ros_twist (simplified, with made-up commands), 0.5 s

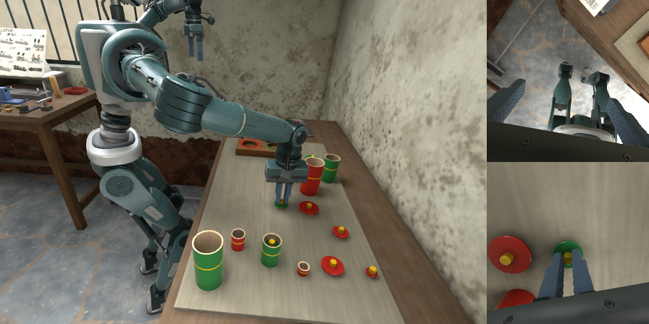R 356 -500 859, 0 -1 -100, -91 42 0, 12. L 313 163 1160, 0 0 -100, 0 -100 0, 110. Base. Camera -18 -962 1321, 40 76 -51, 90 -44 4

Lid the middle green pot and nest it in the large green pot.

right_twist: {linear: {x: -0.004, y: -0.003, z: 0.024}, angular: {x: 0.00, y: 0.00, z: 0.00}}
right_gripper: {position: 0.000}
left_twist: {linear: {x: 0.000, y: 0.000, z: 0.000}, angular: {x: 0.00, y: 0.00, z: 0.00}}
left_gripper: {position: 0.110}
cmd_vel: {linear: {x: 0.000, y: 0.000}, angular: {z: 0.000}}
